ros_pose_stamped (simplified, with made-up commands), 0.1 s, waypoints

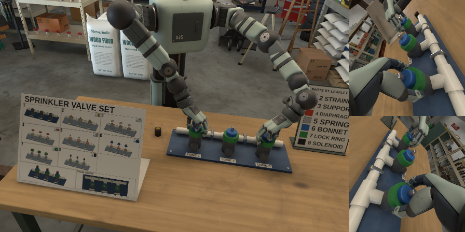R 490 -88 93, -1 0 -100, 81 59 -1, 52, tips 13 7 105, 20 72 105, 5 70 105, -8 36 47. L 619 150 92, 0 -1 -100, 6 100 -1, 54, tips 16 -5 105, 21 -72 106, 6 -71 106, -8 -36 47. Base. Camera 1171 -449 707, -76 30 -58, 33 94 4
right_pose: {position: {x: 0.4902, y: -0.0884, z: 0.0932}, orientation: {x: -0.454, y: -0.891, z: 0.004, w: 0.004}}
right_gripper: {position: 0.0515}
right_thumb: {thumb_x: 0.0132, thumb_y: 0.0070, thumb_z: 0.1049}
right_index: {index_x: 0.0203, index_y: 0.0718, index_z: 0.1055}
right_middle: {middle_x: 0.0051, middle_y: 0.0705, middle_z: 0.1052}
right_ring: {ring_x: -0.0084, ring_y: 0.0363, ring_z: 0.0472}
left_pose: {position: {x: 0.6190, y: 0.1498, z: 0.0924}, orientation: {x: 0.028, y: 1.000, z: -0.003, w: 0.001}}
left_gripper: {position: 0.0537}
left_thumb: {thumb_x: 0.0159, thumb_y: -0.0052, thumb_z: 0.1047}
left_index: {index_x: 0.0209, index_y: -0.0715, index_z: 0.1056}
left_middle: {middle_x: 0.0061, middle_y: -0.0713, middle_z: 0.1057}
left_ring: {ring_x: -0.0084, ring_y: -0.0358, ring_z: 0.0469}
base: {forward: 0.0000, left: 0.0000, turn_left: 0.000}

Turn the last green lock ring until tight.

right_pose: {position: {x: 0.4928, y: -0.0873, z: 0.0919}, orientation: {x: -0.621, y: -0.784, z: 0.007, w: 0.002}}
right_gripper: {position: 0.0368}
right_thumb: {thumb_x: 0.0150, thumb_y: 0.0271, thumb_z: 0.1029}
right_index: {index_x: 0.0192, index_y: 0.0639, index_z: 0.1053}
right_middle: {middle_x: 0.0050, middle_y: 0.0626, middle_z: 0.1041}
right_ring: {ring_x: -0.0084, ring_y: 0.0361, ring_z: 0.0472}
left_pose: {position: {x: 0.6215, y: 0.1504, z: 0.0924}, orientation: {x: 0.029, y: 1.000, z: -0.003, w: 0.003}}
left_gripper: {position: 0.0548}
left_thumb: {thumb_x: 0.0150, thumb_y: -0.0043, thumb_z: 0.1047}
left_index: {index_x: 0.0196, index_y: -0.0709, index_z: 0.1056}
left_middle: {middle_x: 0.0060, middle_y: -0.0720, middle_z: 0.1056}
left_ring: {ring_x: -0.0083, ring_y: -0.0342, ring_z: 0.0482}
base: {forward: 0.0001, left: -0.0002, turn_left: -0.001}
